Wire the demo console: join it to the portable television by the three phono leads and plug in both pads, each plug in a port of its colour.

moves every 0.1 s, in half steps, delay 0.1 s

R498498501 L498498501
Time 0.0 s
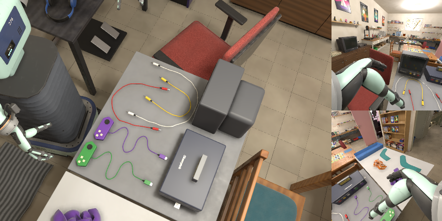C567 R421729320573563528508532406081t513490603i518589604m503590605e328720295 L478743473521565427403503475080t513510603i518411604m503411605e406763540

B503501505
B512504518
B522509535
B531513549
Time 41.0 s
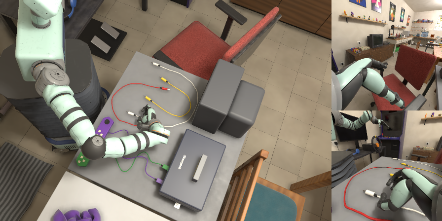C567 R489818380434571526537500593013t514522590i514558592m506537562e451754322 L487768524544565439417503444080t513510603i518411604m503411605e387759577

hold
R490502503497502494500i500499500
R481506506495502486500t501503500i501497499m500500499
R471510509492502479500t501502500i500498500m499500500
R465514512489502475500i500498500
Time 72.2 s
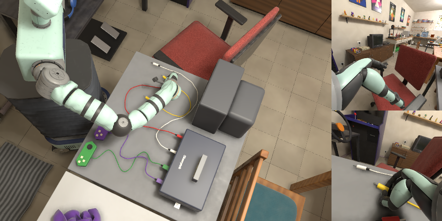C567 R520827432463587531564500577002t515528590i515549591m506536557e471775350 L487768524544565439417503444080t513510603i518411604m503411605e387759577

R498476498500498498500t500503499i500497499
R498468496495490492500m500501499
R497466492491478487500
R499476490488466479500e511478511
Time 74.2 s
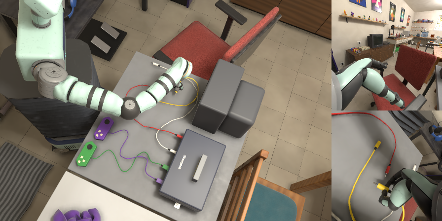C567 R534815413547586482426550546001t515529590i515548591m506537552e479761363 L487768525544565439417503444080t513510603i518411604m503411605e387759577

R518500480473440493500
R518500482471440495500
R518502482470440497500
R518504482470442499500
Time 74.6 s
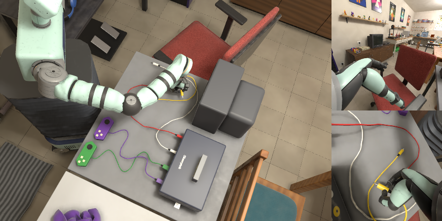C567 R539816409558581490419558497001t515529590i515548591m506537552e480761368 L487768525544565439417503444080t513510603i518411604m503411605e387759577

R516504482468442501500
R516504480466442504500
R514504482466444506500
R512502485467446508500
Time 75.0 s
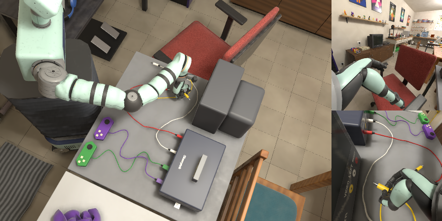C567 R544817405559581498430550448001t515529590i515548591m506537552e481762371 L487768525544565439417503444080t513510603i518411604m503411605e387759577

R512502485467452510500
R518504482473462509500
R524504481479472506500
R515502486488486503500
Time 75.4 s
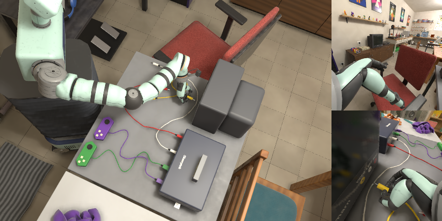C567 R547818402553585499452529417001t515529590i515548591m506537552e481764375 L487768525544565439417503444080t513510603i518411604m503411605e387759577

hold
R498498498500500498500t501505498i501495498
Rt500503499i500497499
R498496498m500500502
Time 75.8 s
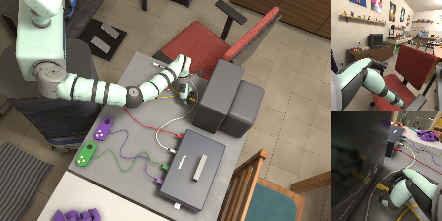C567 R550819401552585498458524413002t515529590i515548591m506537552e481764376 L487768525544565439417503444080t513510603i518411604m503411605e387759577

hold
Rm500500503
Rt501503499
hold
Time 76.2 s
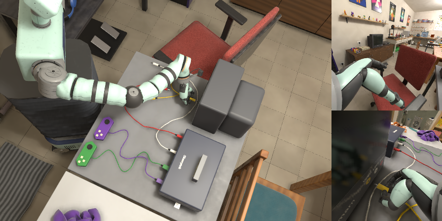C567 R550819401552585498458524413002t515528590i515548592m506537555e481764376 L487768525544565438417503444080t513510603i518411604m503411605e387759577

hold
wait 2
R498498496
hold
hold
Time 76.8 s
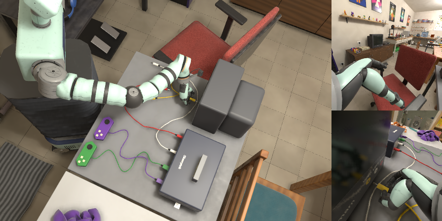C567 R550819400552585498458524413002t515528591i515548592m506537556e481764376 L487768525544565438417503444080t513510603i518411604m503411605e387759577

hold
R506494495
R513492493502498500500
R510494495
R504496496
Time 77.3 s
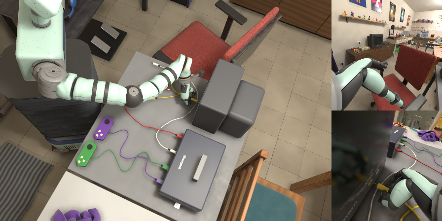C567 R551819400552585498458524413002t515528591i515548592m506537556e481764377 L487768525544565438417503444080t513510603i518411604m503411605e387759577

R504498496
R504498496
R502496498
R500496498
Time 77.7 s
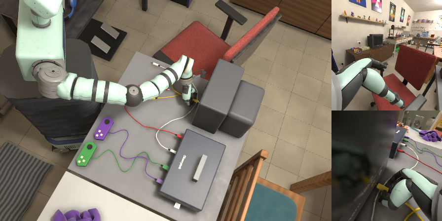C567 R553819399552585499458524412002t515528591i515548592m506537556e481764378 L487768525544565439417503444080t513510603i518411604m503411605e387759577

hold
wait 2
R498496496
hold
hold
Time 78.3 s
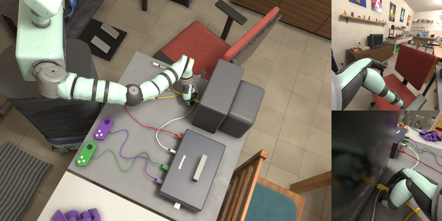C567 R553819399552585499458524412002t515528591i515548592m506537556e481764378 L487768525544565438417503444080t513510603i518411604m503411605e387759577

Rt501504499i501496498m500500501
Rt501507497i501494496
R500498498t501509496i502492495m500500499
R502498496m500500498
